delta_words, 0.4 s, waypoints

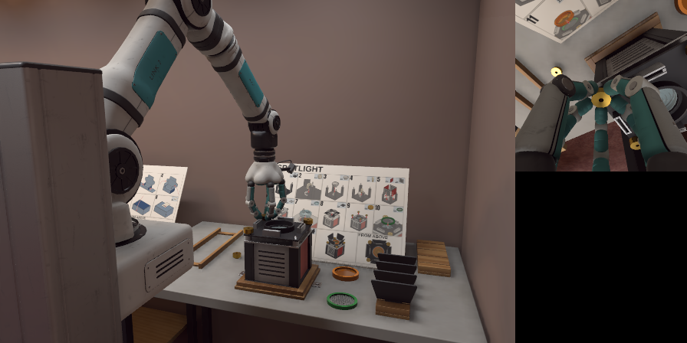R 16 303 1071, 0 100 -1, -29 -1 -96, 24, tips 0 -20 146, 19 -7 146, 13 15 147, -11 16 147, -19 -5 147. Base. Camera 1262, 0 17 99, 100 1 0

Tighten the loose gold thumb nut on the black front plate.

R right 0 ccw 29 open 6t500497499i502499499m500501499r498503499l497499499 B500500500
